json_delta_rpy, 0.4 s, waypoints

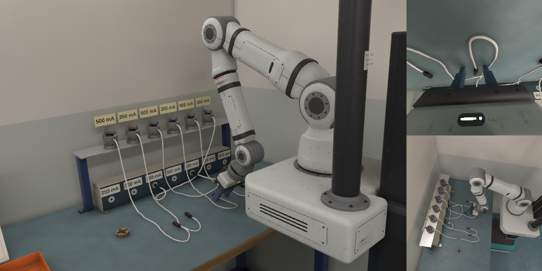R 454 19 18, 60 3 -80, -5 100 0, 40. Camera -422 754 545, 77 -59 -26, -62 -78 -6

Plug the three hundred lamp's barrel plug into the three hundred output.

{"arm": {"position": {"x": 15.0, "y": 4.3, "z": -1.1}, "rotation": {"roll": -0.2, "pitch": -0.3, "yaw": -7.8}, "grip": 0.20}}
